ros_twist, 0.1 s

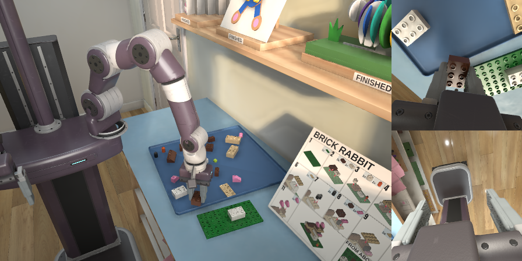R 336 -97 260, 0 0 -100, 0 -100 0, 94. L 329 390 58, 0 0 -100, 67 74 0, 30. Base. Camera 974 114 742, -78 34 -52, 43 90 -5

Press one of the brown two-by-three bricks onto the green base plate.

right_twist: {linear: {x: 0.000, y: 0.000, z: 0.000}, angular: {x: 0.00, y: 0.00, z: 0.00}}
right_gripper: {position: 0.094}
left_twist: {linear: {x: 0.083, y: 0.037, z: -0.012}, angular: {x: 0.00, y: 0.01, z: -1.20}}
left_gripper: {position: 0.001}
cmd_vel: {linear: {x: 0.000, y: 0.000}, angular: {z: 0.00}}
